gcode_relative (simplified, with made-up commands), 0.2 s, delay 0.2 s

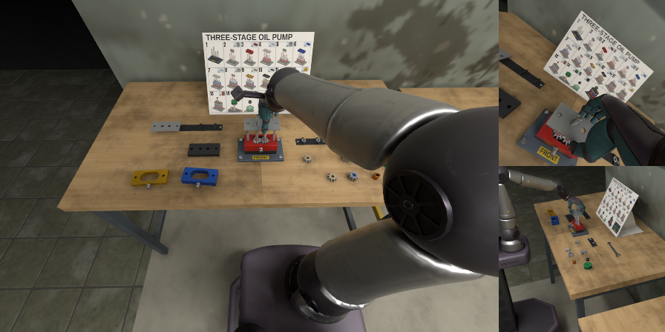R 504 119 140, 1 6 -100, 100 6 1, 48, tips 15 16 124, 21 79 126, 4 79 126, -13 79 122, -27 75 109. Camera 14 156 594, 57 1 -82, 2 -100 0

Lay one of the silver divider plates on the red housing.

G91 G1 X0.9 Y0.1 Z-4.7 A0.0 B0.0 C0.0 S32.8
